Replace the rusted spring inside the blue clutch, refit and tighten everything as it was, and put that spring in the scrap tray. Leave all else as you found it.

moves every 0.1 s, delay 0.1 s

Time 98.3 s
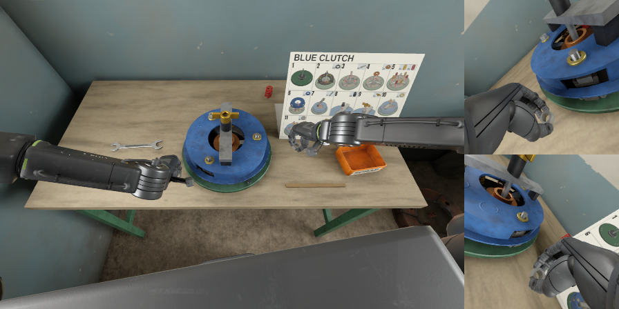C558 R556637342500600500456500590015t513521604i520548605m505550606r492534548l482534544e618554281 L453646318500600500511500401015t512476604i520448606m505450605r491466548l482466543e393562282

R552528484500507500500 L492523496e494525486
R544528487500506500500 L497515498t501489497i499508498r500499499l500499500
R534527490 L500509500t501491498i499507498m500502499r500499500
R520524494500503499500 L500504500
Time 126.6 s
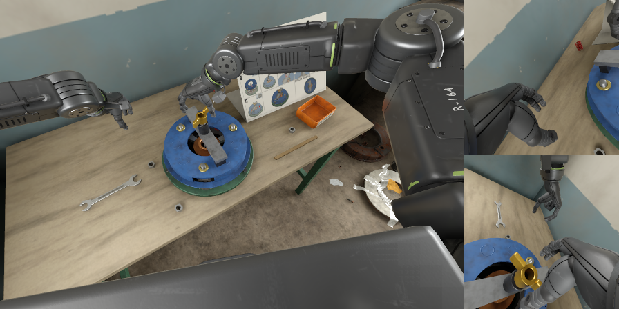C558 R476606350500600500404500526072t513496604i520581605m506581606r492534556l482533550e567541320 L422610348500600500516500401043t513488605i520433605m505433606r492466555l482467550e382540268

hold
hold
hold
hold
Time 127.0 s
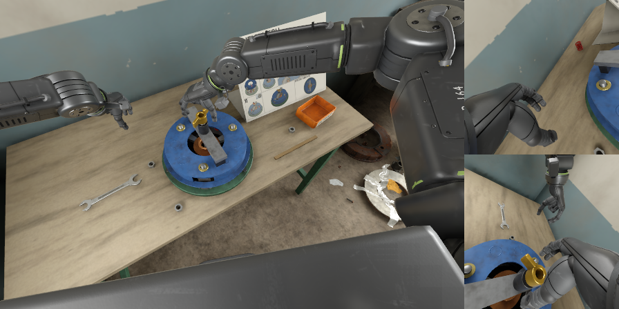C558 R477606348500600500404500526071t513497604i520581605m506581606r492534556l482533550e567541320 L422610348500600500516500401043t513488605i520433605m505433606r492466555l482467550e382540268

hold
R501499498
hold
hold
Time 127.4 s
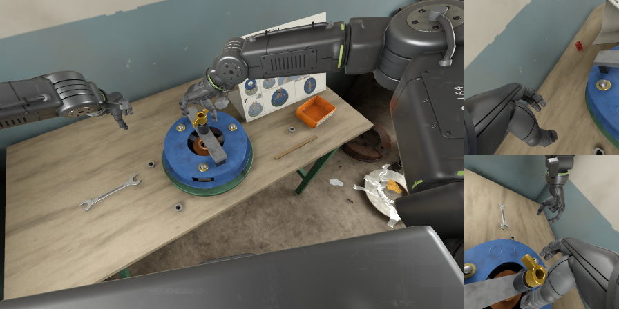C558 R476606348500600500403500526071t513497604i520581605m506581606r492534556l482533550e567541320 L422610348500600500516500401043t513488605i520433605m505433606r492466555l482467550e382540269

R501498498t500507500i500494500m500495499 L501499499t500504500i500497500m500496500
Rt500513500i500488500m500490499 L501498499
R501499498t500513500i500488500m500488500
R501501499t500513500i500488500m500488500 L501499499
Rt500512500i500488500m500488500
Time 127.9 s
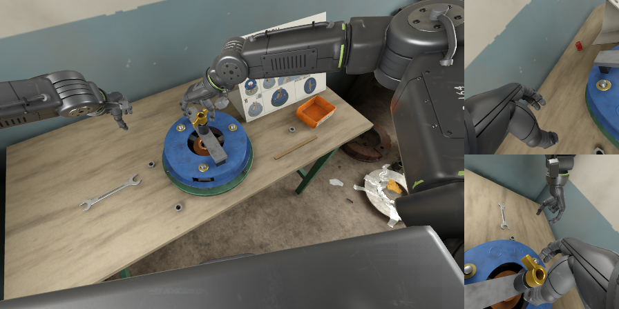C558 R476605347500600500403500526047t513509604i520569605m506570605r492534556l482533550e567541320 L422609348500600500516500401049t513492605i520430605m505429606r492466555l482467550e382540268

Rt500510500i500488500m500488500
Rt500509500i500488500m500488500
Rt500497500i500495500m500495500
Rt499500500i500498500m500499500
